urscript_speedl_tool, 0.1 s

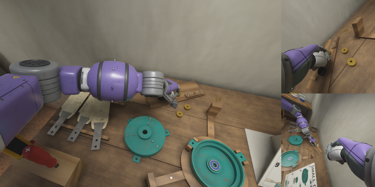R 423 34 176, -1 100 1, -58 -1 82, 0, tips 33 78 94, 28 106 124, 6 40 64, -10 38 58. L 121 468 372, 6 100 8, -63 10 -77, 0, tips 33 -78 94, 28 -110 121, 6 -40 64, -10 -38 59. Base. Head 17 49. Camera 488, 0 75 66, 100 0 0

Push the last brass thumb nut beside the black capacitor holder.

speedl(in_tool([0.000, 0.000, 0.000, 0.00, 0.00, 0.00]), a=5) # right
rq_move(255) # right
set_thumb([0.000, 0.000, 0.000]) # right
set_index([0.000, 0.000, 0.000]) # right
set_middle([0.000, 0.000, 0.000]) # right
set_ring([0.000, 0.000, 0.000]) # right
speedl(in_tool([0.000, 0.020, -0.021, 0.00, 0.00, 0.00]), a=5) # left
rq_move(255) # left
set_thumb([0.000, 0.000, 0.000]) # left
set_index([0.000, 0.000, 0.000]) # left
set_middle([0.000, 0.000, 0.000]) # left
set_ring([0.000, 0.000, 0.000]) # left
set_base([0.000, 0.000, 0.00])
set_head([0.00, 0.00])
